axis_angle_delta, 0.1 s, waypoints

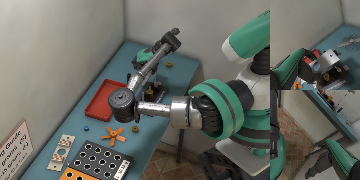R 261 -200 693, 0 0 -100, 70 71 0, 96, tips 15 -12 123, 21 106 124, 4 106 125, -12 107 122, -28 104 102. L 501 143 951, 0 0 -100, -87 -50 0, 48, tips 15 -16 125, 23 -79 125, 6 -79 125, -10 -43 56, -22 -42 50. Base. Camera -554 938 2123, 59 -41 -70, -57 -82 0

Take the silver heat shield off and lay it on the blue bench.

right position: -0.1 -0.1 -0.1; rotation: -0.08 -0.33 -0.94 0.3; thumb: 0.0 0.0 0.0; middle: 0.0 0.0 0.0; ring: 0.0 0.0 0.0; little: 0.0 0.0 0.0
left position: 7.9 -0.4 -1.1; rotation: 0.11 -0.96 0.26 0.2; gripper: 3.3; thumb: 0.3 -3.8 -1.2; index: -0.2 2.0 -0.4; middle: -0.1 2.0 -0.6; ring: 0.0 0.0 0.0; little: 0.1 0.0 0.0
base: 0.0 0.0 0.0
